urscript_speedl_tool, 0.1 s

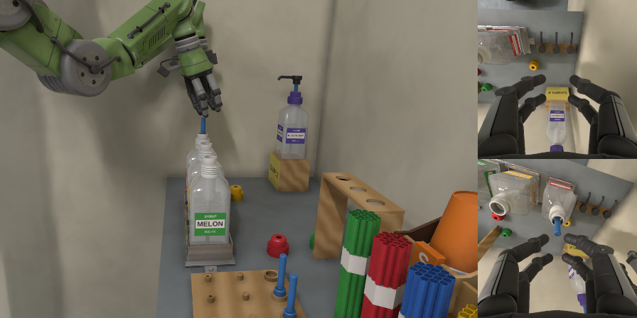R -71 129 931, 32 94 13, -41 1 91, 22, tips 18 -20 146, 18 18 146, -18 15 147, -18 -15 146. L -88 132 1110, 21 98 3, -16 0 99, 36, tips 18 26 147, 18 -26 146, -18 -26 146, -18 26 146. Base. Camera 1156, 1 27 96, 100 -5 0

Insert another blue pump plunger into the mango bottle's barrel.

speedl(in_tool([-0.012, -0.121, -0.030, 0.01, 0.00, 0.04]), a=5) # right
rq_move(214) # right
set_thumb([0.000, 0.012, 0.000]) # right
set_index([0.000, -0.013, 0.000]) # right
set_middle([0.000, -0.017, -0.001]) # right
set_ring([0.000, 0.010, -0.001]) # right
speedl(in_tool([0.000, 0.000, 0.000, 0.00, 0.00, 0.00]), a=5) # left
rq_move(181) # left
set_thumb([0.000, 0.000, 0.000]) # left
set_index([0.000, 0.000, 0.000]) # left
set_middle([0.000, 0.000, 0.000]) # left
set_ring([0.000, 0.000, 0.000]) # left
set_base([0.000, 0.000, 0.00])
